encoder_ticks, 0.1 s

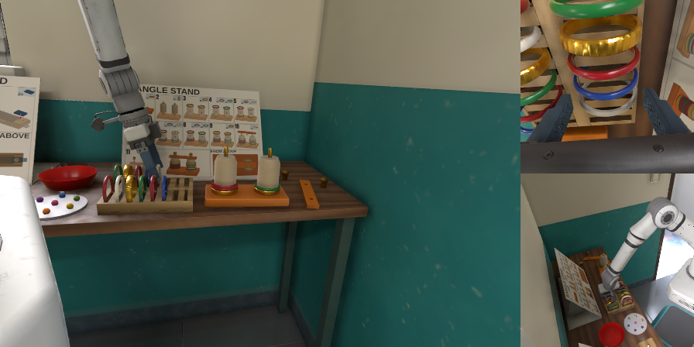R joints -55 45 104 -34 34 112, 429 399 65, 27 -15 -95, 47 88 -1, 77. Torso joints 489. Base. Camera 164 -290 302, 64 70 -32, 75 -66 7
1427,2559,3234,1660,2431,3322,77,489,0,0,2048

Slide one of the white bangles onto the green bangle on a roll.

1427,2580,3231,1644,2415,3341,77,489,0,0,2048
